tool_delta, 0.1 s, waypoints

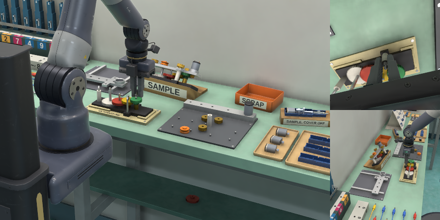R -82 726 1682, 0 100 0, 90 0 -45, 13. Base. Camera 782, 1 42 91, 100 -1 0

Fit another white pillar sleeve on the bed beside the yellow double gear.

R500500499500500500509 B500500500
